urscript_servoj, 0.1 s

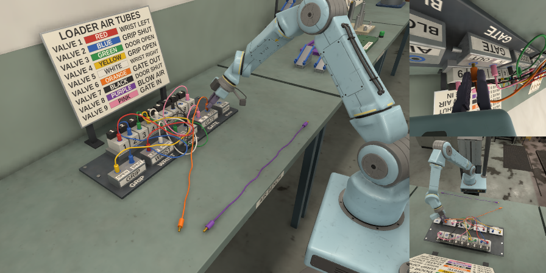R joints 31 39 11 97 42 40 -113, 649 -141 923, 51 38 -77, -60 80 -1, 11. Torso joints 470. Base. Camera 160 735 1472, 42 -71 -57, -87 -49 -3
servoj([0.5397, 0.6767, 0.1899, 1.7000, 0.7355, 0.6985, -1.9663])
rq_move(215)
set_torso([0.470])
set_base([0.000, 0.000, 0.0000])

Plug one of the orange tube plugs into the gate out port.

servoj([0.5457, 0.7050, 0.2010, 1.7039, 0.7538, 0.6716, -1.9834])
rq_move(255)
